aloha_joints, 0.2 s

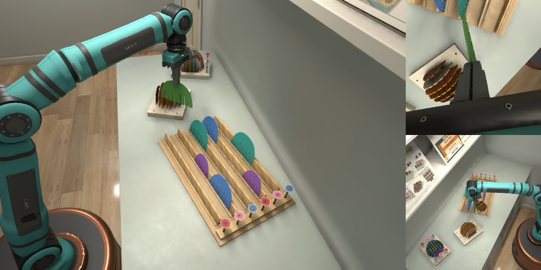R joints -38 12 72 -2 101 -109, 612 422 245, -5 -8 -100, -55 -83 10, 1. Base. Camera 636 -415 792, 7 70 -71, 100 -8 2
[-0.664, 0.214, 1.257, -0.033, 1.760, -1.898, 0.01, 0.000, 0.000, 0.000]

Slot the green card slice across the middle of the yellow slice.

[-0.750, 0.263, 1.176, -0.017, 1.754, -1.967, 0.00, 0.000, 0.000, 0.000]
